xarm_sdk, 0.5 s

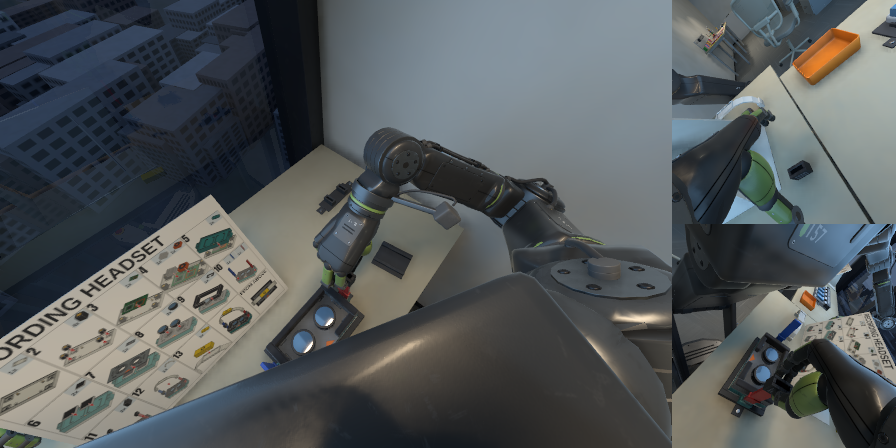R 229 -94 199, -3 1 -100, -48 87 3, 13, tips 15 33 124, 23 61 126, 6 61 125, -10 42 56, -22 41 51. L 229 541 76, 2 0 -100, 88 48 2, 96, tips 15 35 107, 21 -129 108, 4 -130 109, -12 -130 105, -30 -122 87. Base. Head -20 58. Camera 86 -22 622, 50 -18 -85, -34 -94 0
right.set_servo_cartesian([228.6, -94.0, 199.2, 178.4, -1.1, -151.0])
right.set_gripper_position(116)
right.move_thumb(15.2, 33.1, 124.2)
right.move_index(23.4, 61.0, 125.7)
right.move_middle(6.4, 61.4, 125.1)
right.move_ring(-9.9, 42.2, 56.0)
right.move_little(-21.7, 41.3, 50.9)
left.set_servo_cartesian([228.9, 541.4, 76.5, 179.1, 0.3, 118.7])
left.set_gripper_position(850)
left.move_thumb(15.1, 35.4, 107.2)
left.move_index(21.2, -128.9, 107.7)
left.move_middle(4.3, -129.6, 108.6)
left.move_ring(-12.2, -130.1, 105.0)
left.move_little(-29.9, -122.3, 86.8)
base.move(0.0, 0.0, 0.0)
head.move(-19.9, 57.9)

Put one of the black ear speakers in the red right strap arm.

right.set_servo_cartesian([228.2, -94.2, 157.1, 178.5, -1.0, -150.9])
right.set_gripper_position(3)
right.move_thumb(16.1, 41.1, 121.9)
right.move_index(22.8, 56.9, 124.5)
right.move_middle(6.2, 58.3, 124.0)
right.move_ring(-10.0, 42.5, 55.9)
right.move_little(-20.9, 40.4, 51.4)
left.set_servo_cartesian([229.0, 541.5, 76.4, 179.2, 0.3, 118.7])
left.move_thumb(15.0, 35.9, 106.4)
left.move_index(21.2, -128.9, 107.8)
left.move_middle(4.0, -129.5, 109.0)
left.move_ring(-12.2, -129.5, 105.6)
left.move_little(-30.6, -124.1, 84.6)
base.move(-0.1, 0.0, 0.0)
